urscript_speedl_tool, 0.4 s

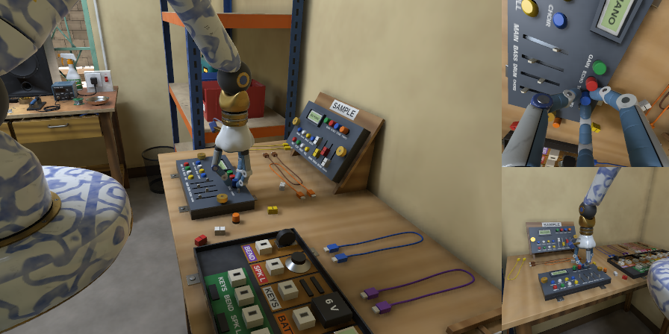R -34 378 711, 0 100 1, 99 0 16, 16, tips 0 -16 146, 14 8 147, -14 8 146. Base. Camera 426, 1 43 90, 100 -1 0

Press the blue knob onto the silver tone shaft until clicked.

speedl(in_tool([0.000, 0.000, 0.000, 0.00, 0.00, 0.00]), a=5)
rq_move(207)
set_thumb([0.000, -0.012, 0.000])
set_index([0.009, 0.004, 0.000])
set_middle([-0.008, 0.004, 0.000])
set_base([0.000, 0.000, 0.000])
